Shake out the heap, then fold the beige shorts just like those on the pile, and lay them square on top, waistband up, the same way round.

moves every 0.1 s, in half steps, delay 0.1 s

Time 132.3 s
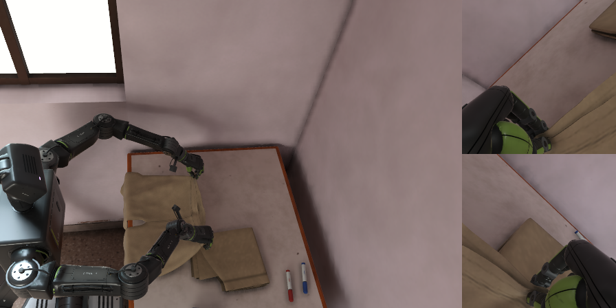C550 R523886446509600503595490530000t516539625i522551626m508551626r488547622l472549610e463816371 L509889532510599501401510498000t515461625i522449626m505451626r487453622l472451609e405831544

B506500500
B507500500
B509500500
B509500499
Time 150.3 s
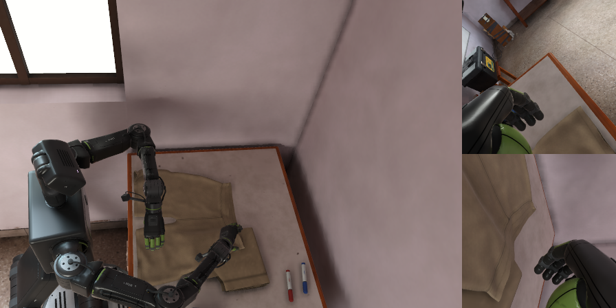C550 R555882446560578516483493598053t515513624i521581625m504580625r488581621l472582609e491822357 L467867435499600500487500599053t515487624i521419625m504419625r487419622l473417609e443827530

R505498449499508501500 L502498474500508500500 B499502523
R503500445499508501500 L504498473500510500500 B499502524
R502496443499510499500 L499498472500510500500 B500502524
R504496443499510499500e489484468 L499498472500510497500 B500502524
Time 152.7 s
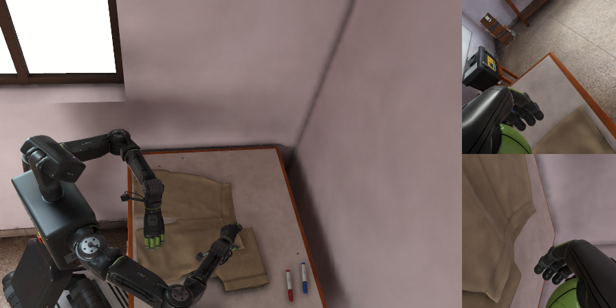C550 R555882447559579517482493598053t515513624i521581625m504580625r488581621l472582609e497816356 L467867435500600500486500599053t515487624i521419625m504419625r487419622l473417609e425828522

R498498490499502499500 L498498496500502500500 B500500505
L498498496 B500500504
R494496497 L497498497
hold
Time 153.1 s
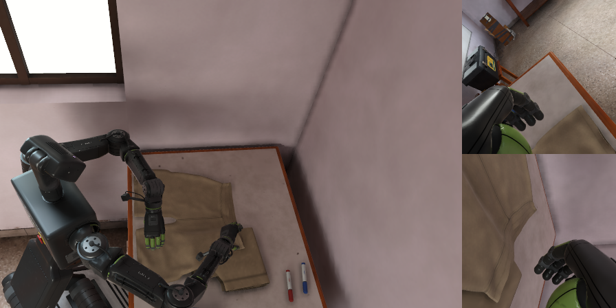C550 R555882448559579516482493598053t515513624i521581625m504580625r488581621l472582609e498816357 L468867436499600500487500599053t515487624i521419625m504419625r487419622l473417609e424828521

hold
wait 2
R496496502 L497496500
Re499508499 Le503504497
Re498516496 Le503510497
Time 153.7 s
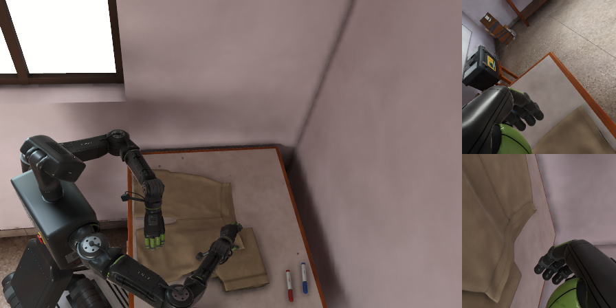C550 R555882447559579516482493598053t515513624i521581625m504580625r488581621l472582609e498816356 L467867436500600500486500599053t515487624i521419625m504419625r487419622l473417609e424828521

Re497522494 Le504512498
R497494500e497524494 Le506512497
Re496528493 Le504516496
Re497524494 Le504514496
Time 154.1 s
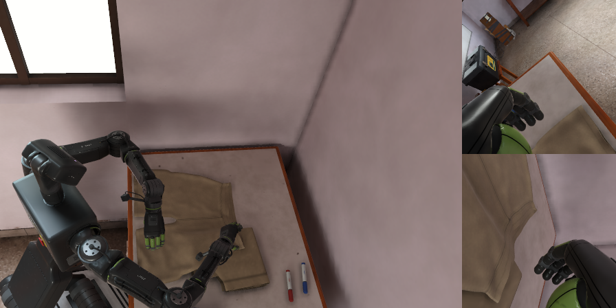C550 R555882447559579516482493598053t515513624i521581625m504580625r488581621l472582609e497820355 L467867436500600500486500599053t515487624i521419625m504419625r487419622l473417609e425830521

Re498524496 Le506514497
Re497534494 Le507518496
Re496538493 Le506520494
Re497536494 L497496500e506520494
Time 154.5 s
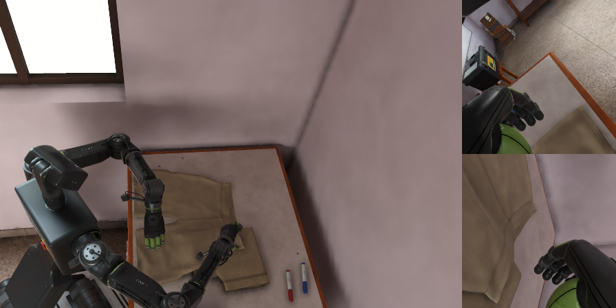C550 R555882447559579516482493598053t515513624i521581625m504580625r488581621l472582609e496827354 L467867436500600500486500599053t515487624i521419625m504419625r487419622l473417609e425834521

Re497532497 Le504518493
R499498501e499532499 Le504516493
Re499530499 L496500502e503514494
Re499522499 Le503512497
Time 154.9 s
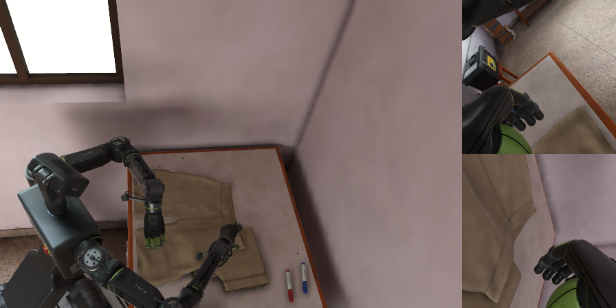C550 R555882447559579516482493598053t515513624i521581625m504580625r488581621l472582609e495834353 L467867435500600500486500599053t515487624i521419625m504419625r487419622l473417609e426838520

Re500516500 Le503510494
hold
hold
hold
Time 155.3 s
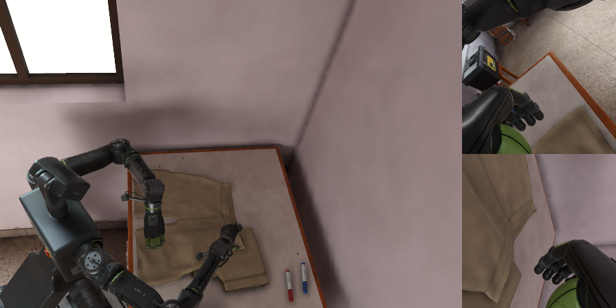C550 R555882447559579516482493598053t515513624i521581625m504580625r488581621l472582609e495838352 L467867436499600500486500599053t515487624i521419625m504419625r487419622l473417609e426840520

hold
hold
hold
R506508508 L491530472500502500500e507492487
R516516515 L485560444500506500500e511478477
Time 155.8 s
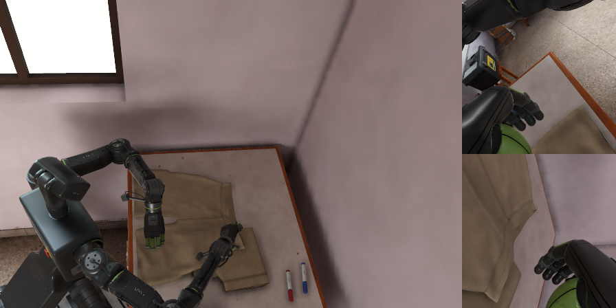C550 R555882447559579516482493598053t515513624i521581625m504580625r488581621l472582609e495838352 L467867436500600500486500599053t515487624i521419625m504419625r487419622l473417609e426840520

R517518517 L483566437500506500500e515470467
R516518515 L485564441499506499500e516488466
R514518514499502499500 L483560448499506499500e519514463
R512518514 L485558455500506500500e519536463
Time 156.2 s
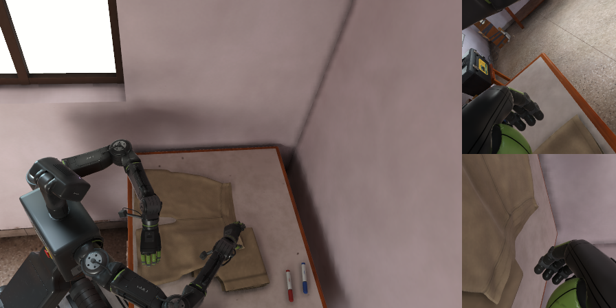C550 R559887451559579516482493598053t515513624i521581625m504580625r488581621l472582609e498838357 L465881423499600500491500600053t515487624i521419625m504419625r487419622l472417609e429835513

R509518511 L488554461501506499500e516542466
R509518508501500499500 L491548466500504497500
R504516507 L491544475499504499500
R502518504 L493540485499506499500e504542484
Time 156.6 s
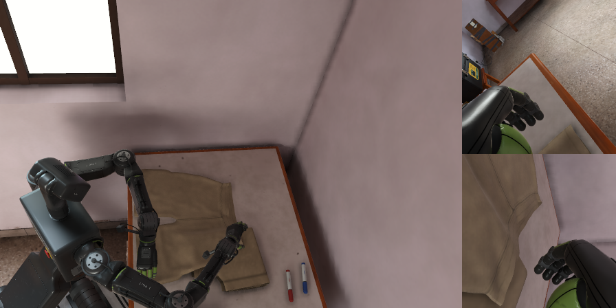C550 R563891453560579516483494598053t515513624i521581625m504580625r488581621l472582609e500839361 L463894414500600500495500600053t515487624i521419625m504419625r487419622l473417609e432843506

R497518503 L496538496e500550492
R496520502500502500500 L497534500e497550494
R497522500 L497532500e496552493
R497518500 L497528500e496540493
